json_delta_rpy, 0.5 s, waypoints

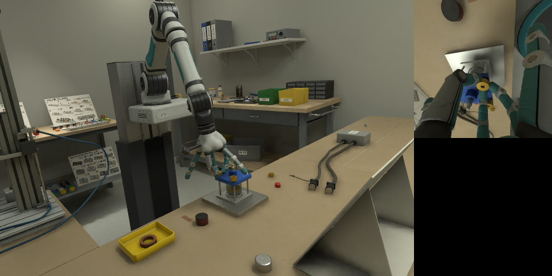R 572 -148 114, 14 11 -98, -35 93 6, 20, tips 0 -18 146, 107 -35 134, 11 14 147, -10 15 146, -107 -35 134. Camera 1165 -801 465, -68 70 -25, 73 68 -8

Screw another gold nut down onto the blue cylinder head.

{"arm": {"position": {"x": -0.4, "y": -0.2, "z": 1.1}, "rotation": {"roll": 3.9, "pitch": 9.1, "yaw": -57.5}, "grip": 0.03, "thumb": {"thumb_x": 0.0, "thumb_y": 10.4, "thumb_z": -5.7}, "index": {"index_x": -7.5, "index_y": 2.5, "index_z": 5.8}, "middle": {"middle_x": -10.9, "middle_y": -5.5, "middle_z": -5.8}, "ring": {"ring_x": 6.1, "ring_y": -8.8, "ring_z": -5.5}, "little": {"little_x": 12.1, "little_y": 3.8, "little_z": 8.3}}}
